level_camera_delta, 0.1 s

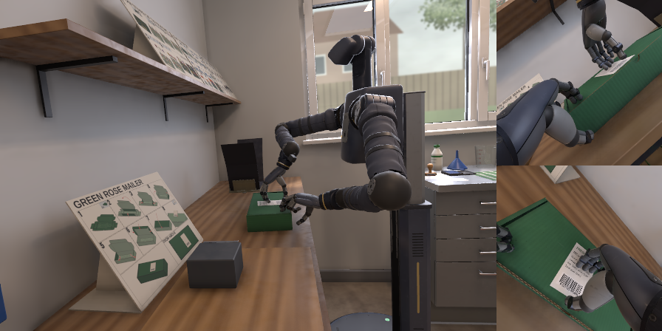R 96 309 1239, 12 99 1, -99 12 -4, 58, tips 15 9 124, 21 80 125, 4 83 125, -12 85 122, -27 87 109. L 138 343 1089, -59 76 29, 68 65 -34, 61, tips 15 -9 124, 23 -84 125, 6 -86 125, -10 -41 66, -22 -39 59. Base. Camera 393, -1 13 99, 100 8 0

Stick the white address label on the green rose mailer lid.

R472503499500500499505t500500500i500507501m500503501l500500500 L500502500500500499497t500500500i501501500m500504500r500500500l501500500 B500500500
